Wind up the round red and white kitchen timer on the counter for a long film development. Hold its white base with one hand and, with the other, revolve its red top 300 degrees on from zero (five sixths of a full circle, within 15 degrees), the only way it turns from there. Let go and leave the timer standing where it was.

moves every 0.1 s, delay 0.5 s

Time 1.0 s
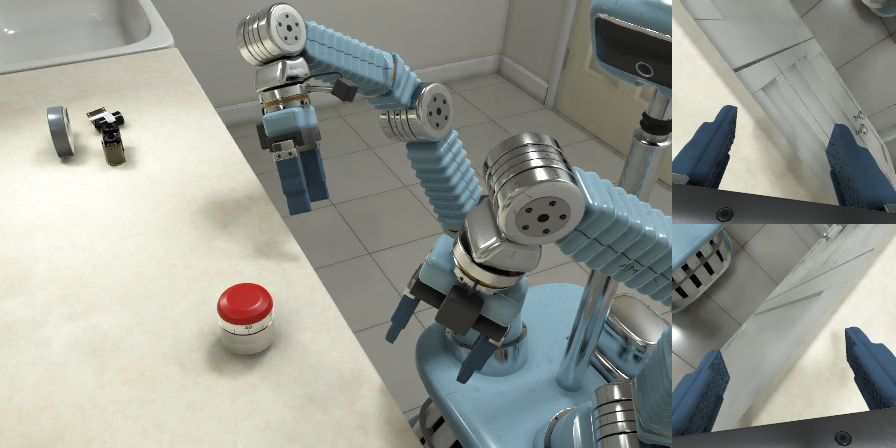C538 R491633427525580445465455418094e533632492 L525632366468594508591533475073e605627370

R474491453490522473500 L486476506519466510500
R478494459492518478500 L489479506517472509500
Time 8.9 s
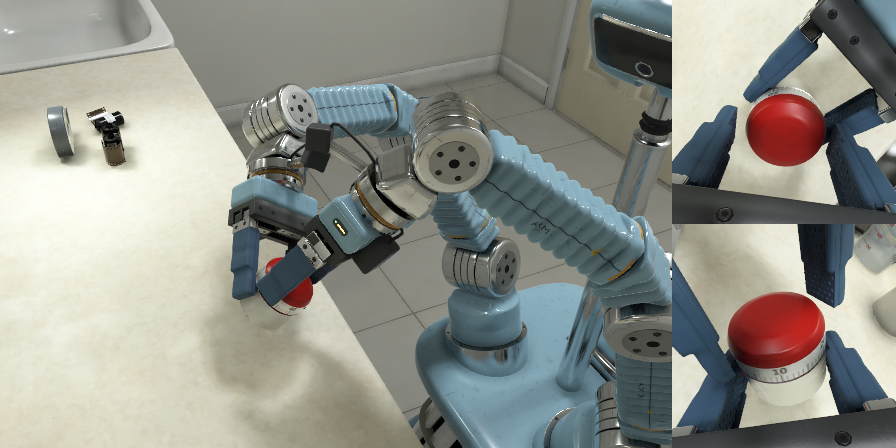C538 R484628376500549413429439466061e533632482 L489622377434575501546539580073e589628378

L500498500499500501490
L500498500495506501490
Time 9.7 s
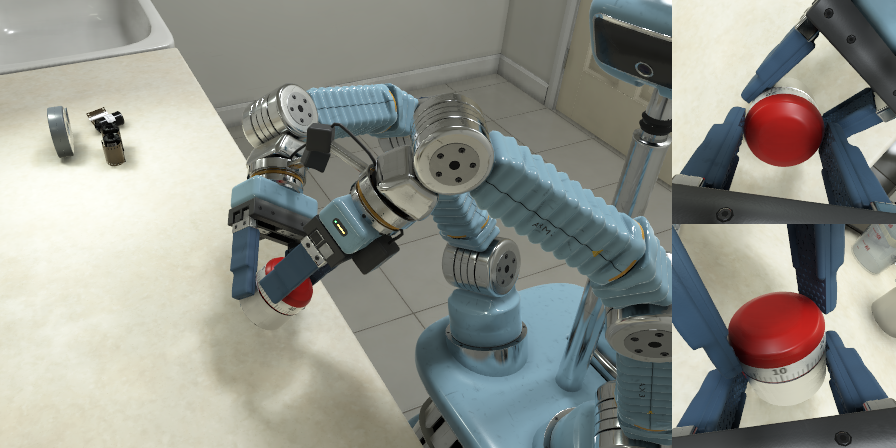C538 R484628376499549413429438466061e533632482 L489622377434575502550542576061e588628377

L501498500460545503500
L501498500460546503500
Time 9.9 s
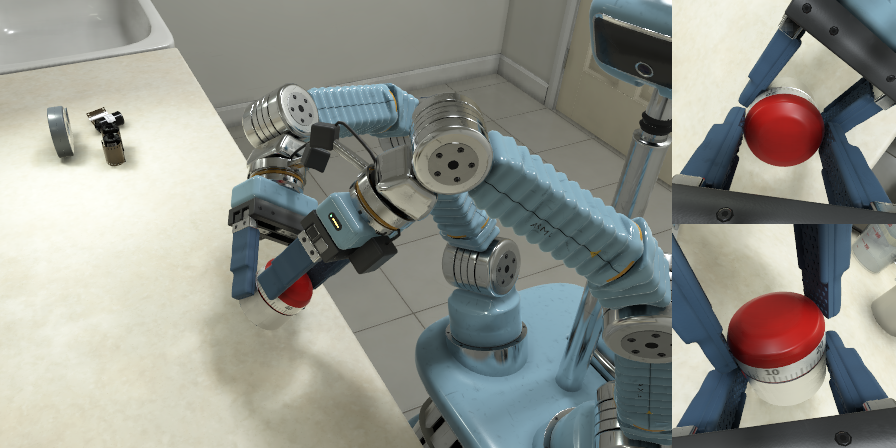C538 R484628376499548413429438466061e533632482 L489622377435576501562552558061e588628377

L501498500461545502500
L500498501460545502500
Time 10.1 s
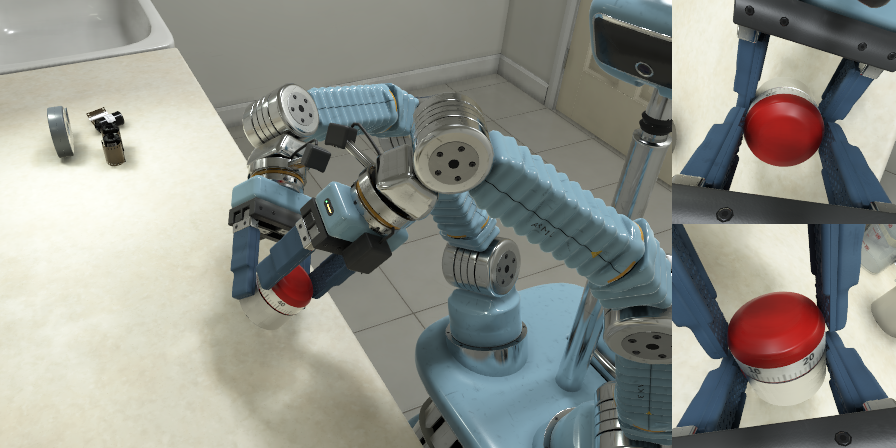C538 R484628376499549413429438466061e533632482 L489622377435576502574563524061e588629377

L500498501460546502500
L501499500460546502500
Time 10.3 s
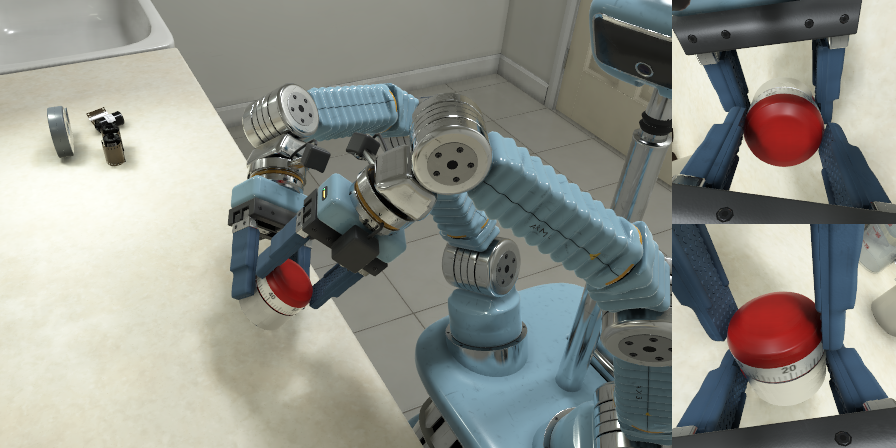C538 R484628376499549413429438466061e533632482 L489622377435576501574565483061e588629376

L501499500460546502500
L501498500460545502500
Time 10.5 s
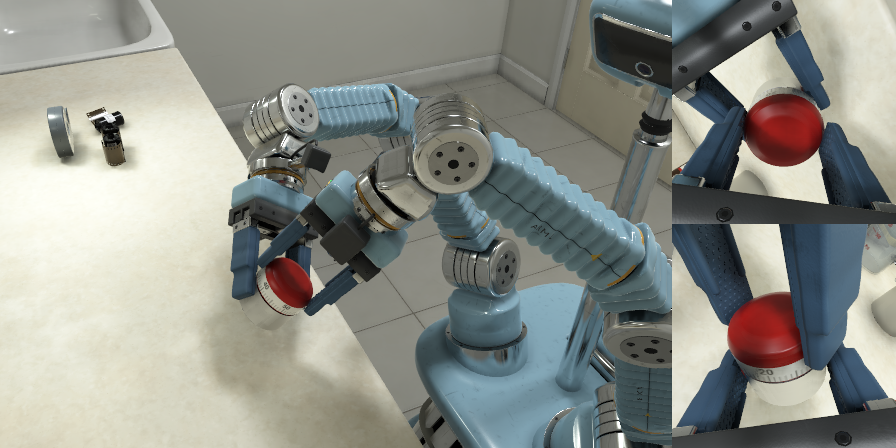C538 R484628376499549413429438466061e533632482 L489622377434575502563556446061e588629375

L500498501460546502500
L501499501460546502500
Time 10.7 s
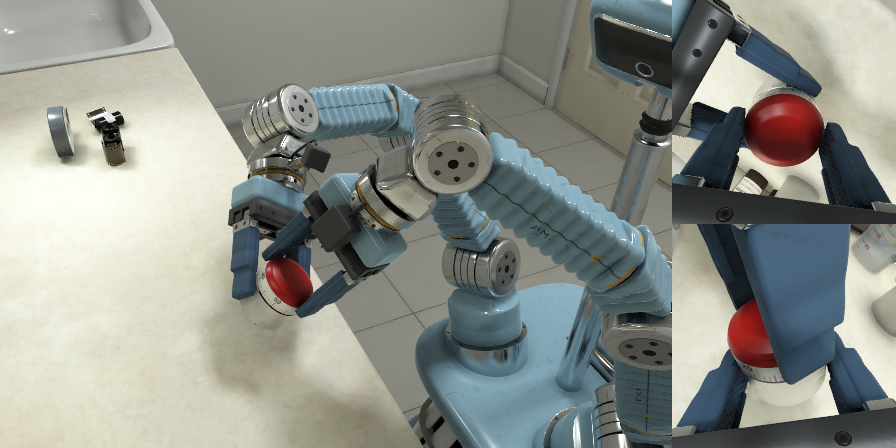C538 R484628376499549413429438466061e533632482 L489622377434575501541537417061e588629375

L501499500460546502500
L501498500460546502500
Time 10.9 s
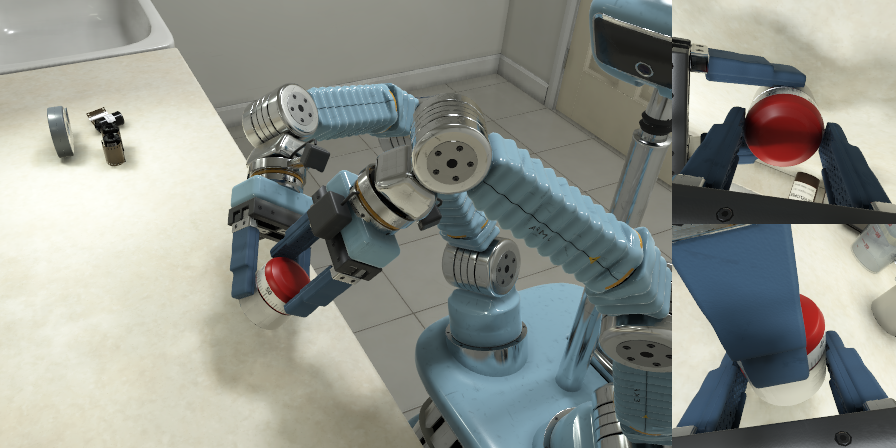C538 R484628376499549413429439466061e533632482 L489622377434575501513513402061e588629374

L500498500460546502500
L501498500460545502500
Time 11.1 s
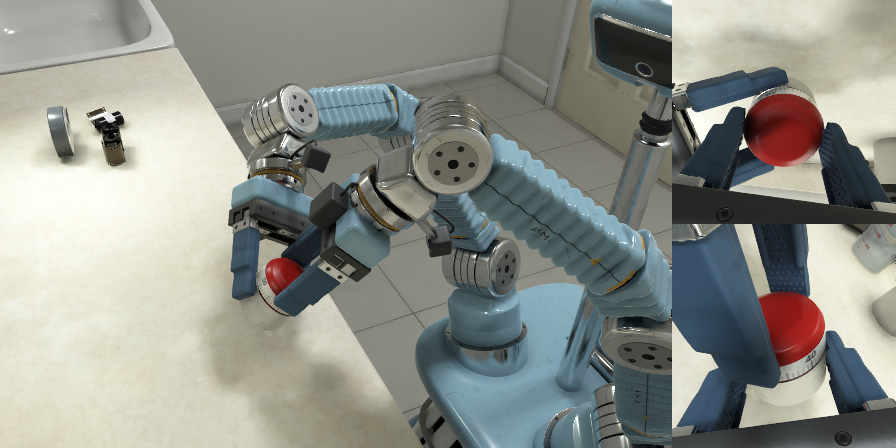C538 R484628376499549413429439466061e533632482 L489621377434575501482486403061e587629374

L501499500460545502500
L501499500460545502500
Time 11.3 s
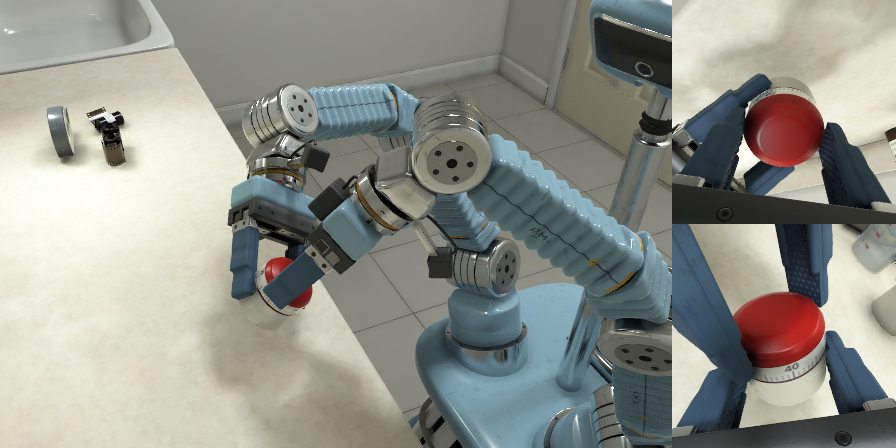C538 R484628376499549413429439466061e533632482 L489622377434575501454462420061e588630373

L501499500460545502500
L501498500461544502500
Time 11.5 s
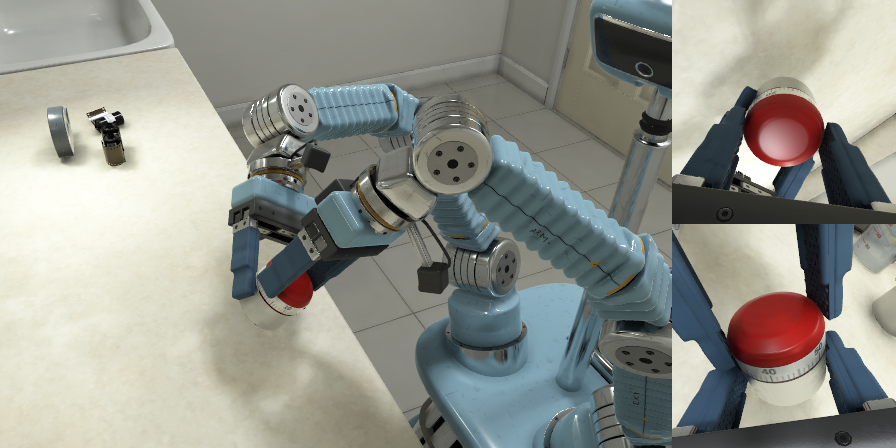C538 R484628376499549413429439466061e533632482 L489622377434575502434444450061e587630373

L501498501463541501500
L500498500469535501500
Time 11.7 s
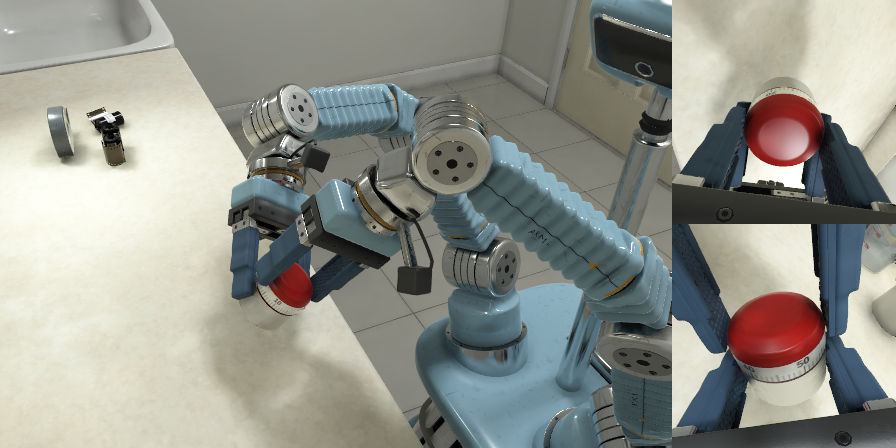C538 R484628376499549413429439466061e533632482 L489622377434575502425435489061e587630372

R501499501 L500499500475529501500
L501499500483520501500
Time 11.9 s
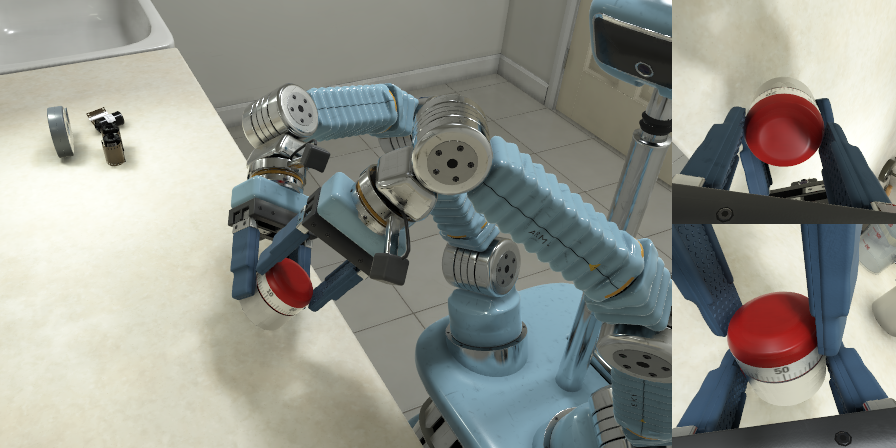C538 R484628376500549413429439466061e533632482 L489622377434575502428437529061e587630372

L501499500488513501513
L501498500493507500500
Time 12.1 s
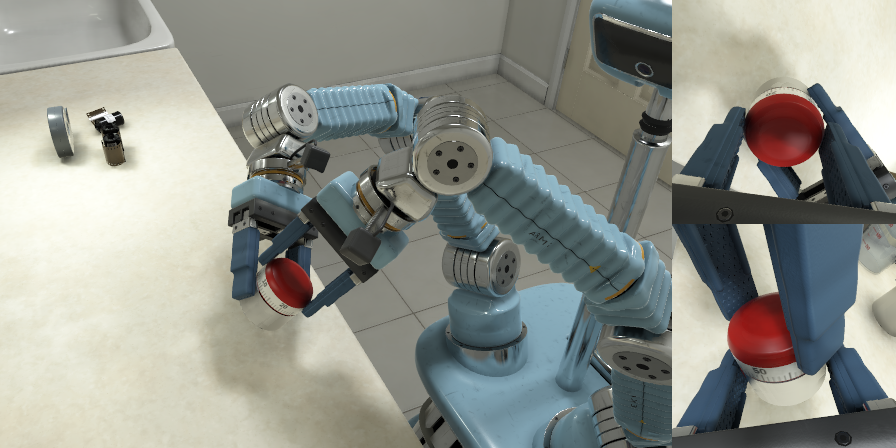C538 R484628376500548413429439466061e533632482 L489622377434575502443448563061e587630371

L500498500496504500500
hold
